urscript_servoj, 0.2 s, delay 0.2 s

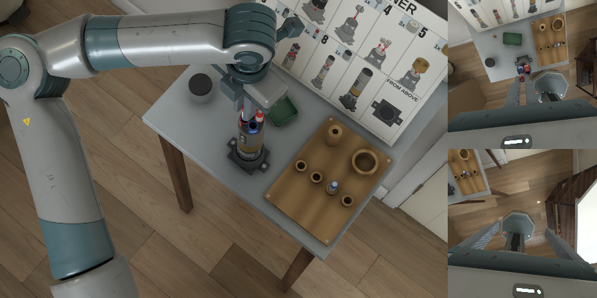R joints 126 20 -80 109 -50 98 -84, 398 -21 330, 0 0 -100, 0 -100 0, 128. L joints -21 110 44 110 116 -102 48, 444 479 255, 0 0 -100, 25 -97 0, 13. Torso joints 619. Camera 202 125 1253, 16 29 -94, 87 -50 -1
servoj([2.2002, 0.3457, -1.3971, 1.9109, -0.8771, 1.7030, -1.4745]) # right
rq_move(0) # right
servoj([-0.3587, 1.9285, 0.7602, 1.9157, 2.0165, -1.7883, 0.8433]) # left
rq_move(230) # left
set_torso([0.619])

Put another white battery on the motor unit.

servoj([-0.3598, 1.9247, 0.7570, 1.9231, 2.0140, -1.7832, 0.8512]) # left
rq_move(255) # left
